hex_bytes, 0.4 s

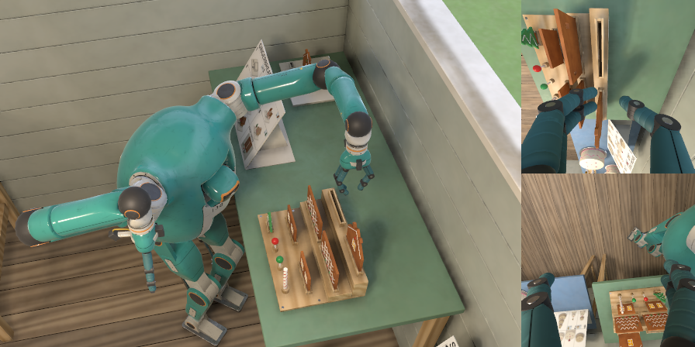R -306 1204 740, -1 100 0, -12 0 99, 126, tips 0 -84 140, 12 83 141, -12 83 141. L 244 1315 1050, 1 99 -16, 99 1 16, 31, tips 0 24 145, 12 -23 147, -12 -23 147. Base. Camera 2422, -2 76 64, 100 3 0

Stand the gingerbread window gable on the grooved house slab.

80080080080080080000080080080080080080080080080037F72B87A7DF7FC78CC08800800800800800800800800800800800800
